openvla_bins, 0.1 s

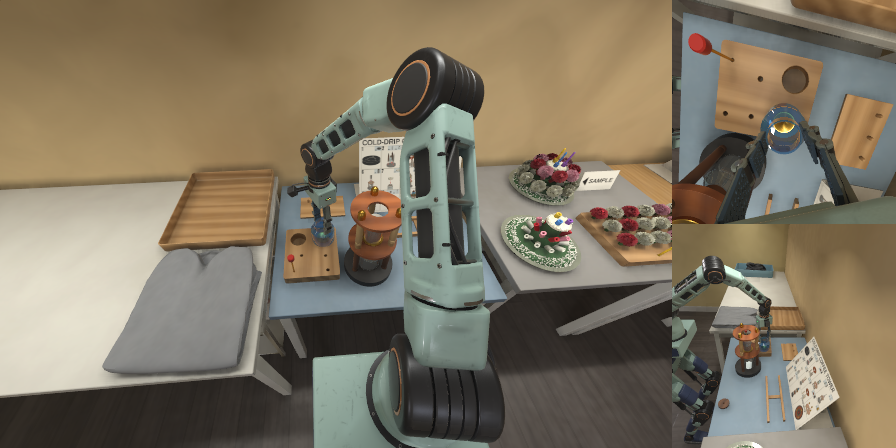R -48 -5 834, 0 64 76, -53 -65 55, 55. Base. Camera 763, 0 -64 -76

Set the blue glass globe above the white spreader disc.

128 124 123 128 128 128 90 128 128 128
